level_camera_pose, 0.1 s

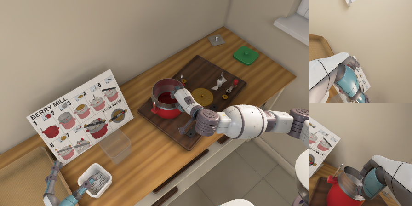R 83 982 692, -22 83 52, -33 -56 76, 22, tips 21 37 153, 29 80 154, 6 79 154. L -282 801 277, 37 -8 93, 92 -12 -38, 119, tips 21 13 152, 30 -130 154, 6 -130 154. Base. Camera 1146, -2 82 57, 100 2 0
R521746423478583552467444576022t500500500i500500500m500500500 L429700319537492593592488462119t500500500i500500500m500500500 B500500500

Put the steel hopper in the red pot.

R524743429478583551467444576038t500491500i501507500m500507500
